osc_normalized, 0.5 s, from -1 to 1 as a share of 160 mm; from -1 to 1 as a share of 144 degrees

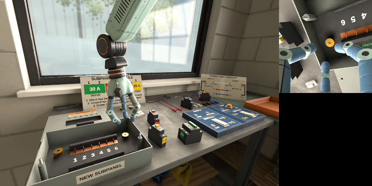R 431 141 101, -16 -14 -98, 73 65 -21, 40, tips 0 -28 146, 24 14 147, -24 14 146. Base. Camera 32 279 330, 86 -41 -30, -42 -91 5

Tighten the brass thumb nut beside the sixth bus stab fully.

[0.000, 0.000, -0.346, 0.002, 0.001, 0.023, 0.61, 0.000, 0.028, -0.008, -0.041, -0.025, -0.014, 0.042, -0.023, -0.012, 0.000, 0.000, 0.000]
